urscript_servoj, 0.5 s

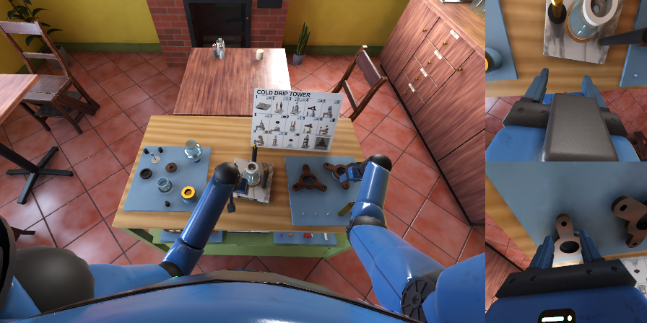R joints 29 27 56 9 -70 -34, 579 -456 67, 26 2 -97, -5 100 1, 50. L joints -25 1 106 0 -93 16, 460 44 151, 24 -10 -97, -16 -98 6, 67. Torso joints 784. Base. Head 3 57. Camera 100 4 917, 54 3 -84, 5 -100 0
servoj([0.5060, 0.4631, 0.9776, 0.1499, -1.2248, -0.5885]) # right
rq_move(120) # right
servoj([-0.4294, 0.0232, 1.8531, -0.0078, -1.6151, 0.2734]) # left
rq_move(74) # left
set_torso([0.784])
set_base([0.000, 0.000, 0.0000])
set_head([0.0507, 0.9956])

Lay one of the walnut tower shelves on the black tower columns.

servoj([0.5038, 0.4666, 0.9688, 0.1489, -1.2188, -0.5866]) # right
servoj([-0.4297, 0.0234, 1.8539, -0.0080, -1.6162, 0.2736]) # left
set_base([0.000, 0.000, -0.0004])
set_head([0.0489, 0.9955])
